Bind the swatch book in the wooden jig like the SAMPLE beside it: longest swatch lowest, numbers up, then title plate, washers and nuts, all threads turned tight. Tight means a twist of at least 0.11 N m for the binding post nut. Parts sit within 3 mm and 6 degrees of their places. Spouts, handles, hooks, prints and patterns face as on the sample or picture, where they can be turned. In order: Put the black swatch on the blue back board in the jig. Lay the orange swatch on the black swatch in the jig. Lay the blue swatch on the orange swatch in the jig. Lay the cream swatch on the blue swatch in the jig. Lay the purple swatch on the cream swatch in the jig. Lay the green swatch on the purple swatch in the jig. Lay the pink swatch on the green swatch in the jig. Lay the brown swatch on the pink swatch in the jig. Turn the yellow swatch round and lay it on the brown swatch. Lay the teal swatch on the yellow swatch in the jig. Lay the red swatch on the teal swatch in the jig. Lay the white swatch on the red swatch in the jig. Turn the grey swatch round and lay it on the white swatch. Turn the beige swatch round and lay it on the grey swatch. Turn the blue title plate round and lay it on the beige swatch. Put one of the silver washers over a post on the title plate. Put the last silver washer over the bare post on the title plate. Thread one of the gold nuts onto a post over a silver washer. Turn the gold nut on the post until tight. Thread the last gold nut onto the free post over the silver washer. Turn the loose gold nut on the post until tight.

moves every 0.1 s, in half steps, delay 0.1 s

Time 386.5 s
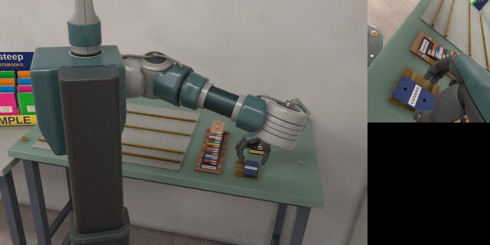C529 R567683522499600500404499527054t515512624i523581626m507581625r490540566l478539559e561607450

R497526503502500501500
R497520501
hold
hold
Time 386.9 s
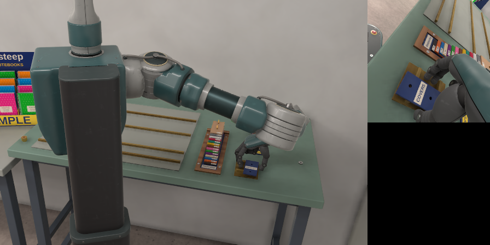C529 R566688523498600500404498527054t515512624i523581626m507581625r490540566l478539559e561609451

Rt500502500i500499500m500499500
Rt500506500i500495500m500495500
hold
Rt500505500i500495500m500495500
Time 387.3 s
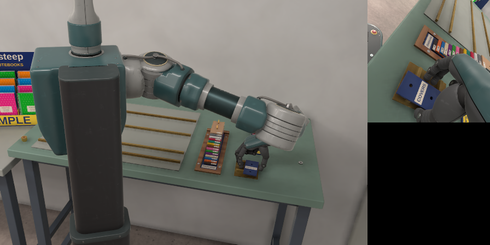C529 R566688523498600500404498527045t515517624i523577626m506577625r490540566l478539559e561609451

Rt500504500i500494500m500496501
Rt500499500i500494500m500495501
Rt500503499i500498499m500499499
Rt501505499r500501498l501500498
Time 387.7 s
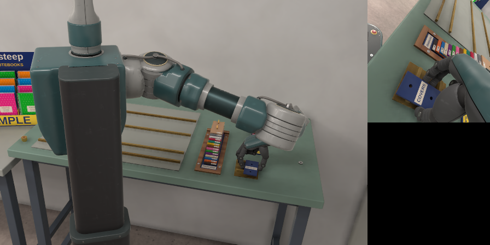C529 R566688523498600500404498527042t515516625i524573626m507574626r490540566l478539559e561609451

R497500501t501508499i500498499m500499499r500500497
Rl501500497
Rr500500497
hold
Rt500505500r500501498l500501499
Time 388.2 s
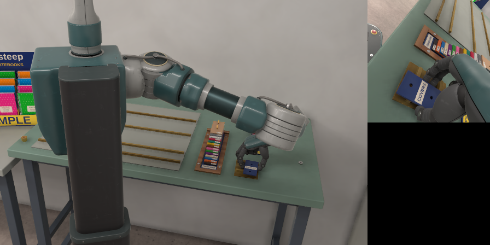C529 R566688523498600500404498527042t515518624i524575625m507575625r490540562l479539556e561609451

hold
R497488501e498504499
R498470499e498498495
R496444498e499484491
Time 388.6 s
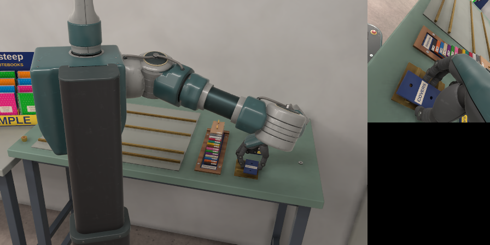C529 R566685523498600501404498527042t515518625i524574625m507575625r490541561l479540555e560609450

R496420498e499476487
R495416502500490500500e504476500
R491428507500476500500e512476518
R485452515500456500500e520484544
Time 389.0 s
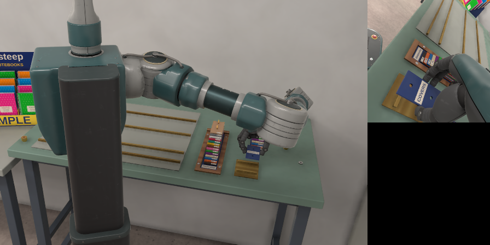C529 R565668523498600501402498519042t515518625i524574625m507575625r490541561l479540555e561603449

R480478522500438500500e526490566
R478494525498430499500e527486575
R476498525498428499500e523488578
R475498522499428502500
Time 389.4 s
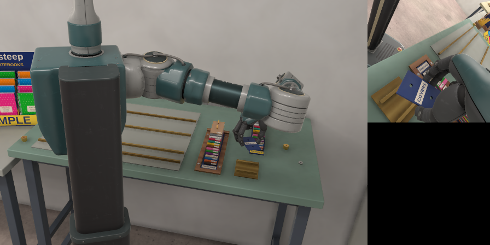C529 R561666528498600499405498470042t515518625i524574625m507575625r490541561l479540555e566600463

R476496520499428502500e516470574
R476498520500430500500
R475500522500430500500
R477498523500428500500
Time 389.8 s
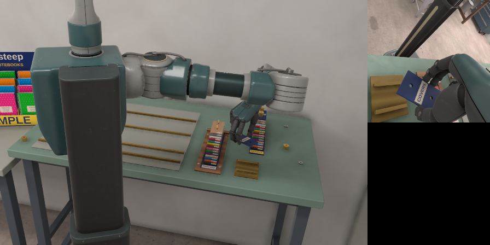C529 R556665532498600498434497425042t515518625i524574625m507575625r490541561l479540555e568595478

R478498521500428500500
R476498520500428500500
R476498520500428500500
R476498520500430500500
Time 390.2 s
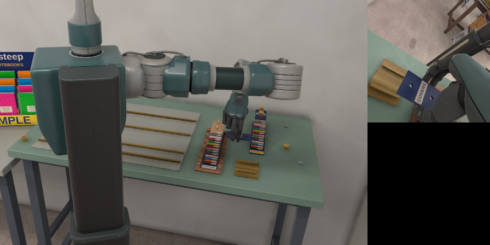C529 R552665537499600497484497401042t515518625i524574625m507575625r490541561l479540555e568593489

R476500520500430500500
R476500520500428500500
R476500520500428500500t501506499
R476500520500430500500
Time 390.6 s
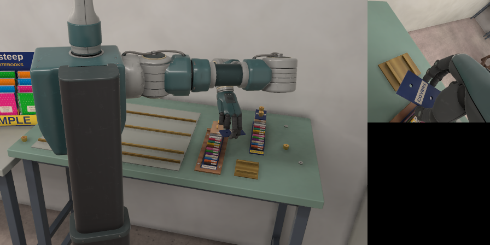C529 R547666542500600496537496407042t515518625i524574625m507575625r490541561l479540555e567593498

R478500521500430500500
R478500521500428500500
R477500518500428500500
R478500517502430501500
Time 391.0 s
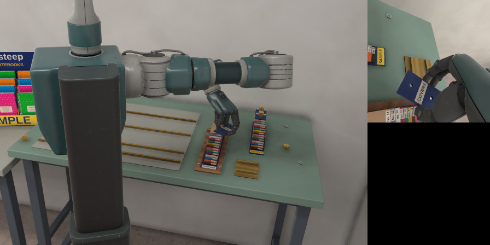C529 R542666547502600496580496440041t515518624i524574625m507575625r490541561l479540555e566593502

R480502515502430501500
R484508513500446500500
R488516508500468500500
R491514505500484500500
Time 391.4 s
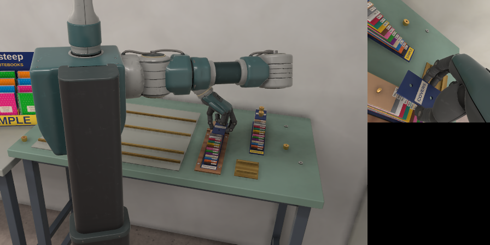C529 R539668550502600497597497476041t515518624i524574625m507575625r490541561l479540555e566593502

hold
hold
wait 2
R499498497
R502498496
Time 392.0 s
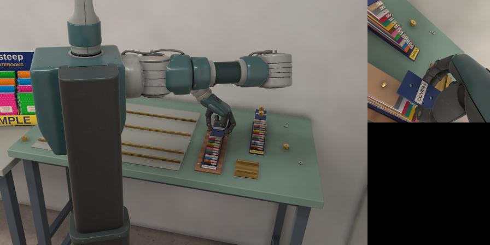C529 R538669551502600497598497479041t515518624i524574625m507575625r490541561l479540555e566593503

hold
R499498497
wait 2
R498500514
R501500533
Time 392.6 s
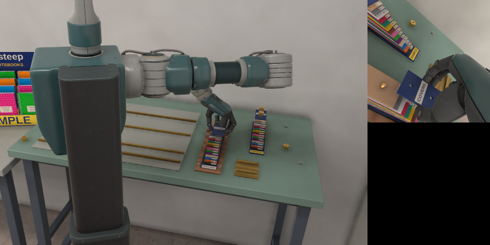C529 R539669552502600497598497479041t515518624i524574625m507575625r490541561l479540555e566593503

R500500550499500502500
R501502559
R502502562
R501502557499500502500
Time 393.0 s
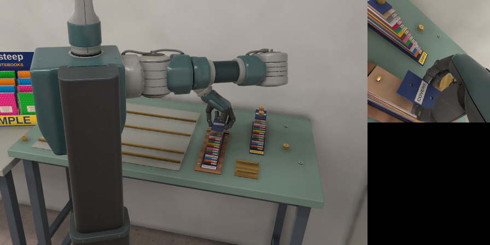C529 R539669562501600496598498479041t515518624i524574625m507575625r490541561l479540555e563595512

R500506541
R500512524500500500500
R501512509
R500510500
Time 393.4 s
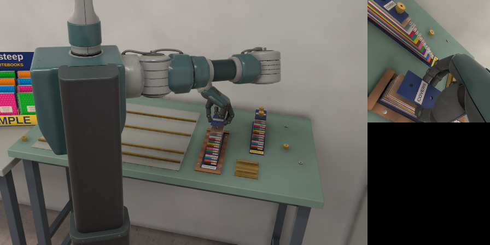C529 R539671571501600495598498478041t515518624i524574625m507575625r490541561l479540555e561596517

hold
hold
hold
R499500497
hold
